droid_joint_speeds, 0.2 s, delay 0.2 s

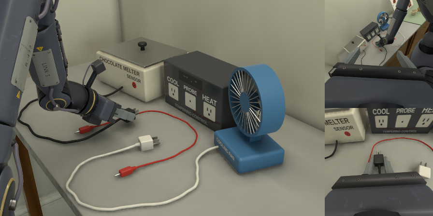R joints -37 52 -11 110 66 -45 142, 560 -47 863, 80 -18 -58, -22 -98 0, 27. L joints 0 -33 -15 109 32 78 82, 288 233 1211, 51 -73 -46, -86 -38 -34, 110. Torso joints 460. Camera -118 -667 1347, 71 53 -46, 58 -82 -4

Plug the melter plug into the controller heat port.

[0.29, -0.34, -0.17, 0.16, -0.23, 0.17, -0.04, 1.00, 0.00, 0.00, -0.01, 0.01, 0.00, -0.01, -0.01, 0.00, 0.004]
